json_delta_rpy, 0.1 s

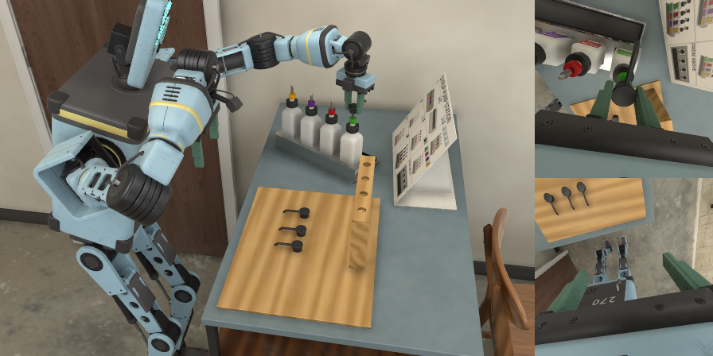R 317 -182 432, 0 0 -100, 0 -100 0, 110. L 617 357 257, 1 0 -100, 87 -50 1, 32. Base. Camera 716 -1235 1172, -19 78 -60, 98 21 -4

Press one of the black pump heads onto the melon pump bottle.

{"left": {"position": {"x": 0.6, "y": 0.7, "z": 4.0}, "grip": 0.00}}
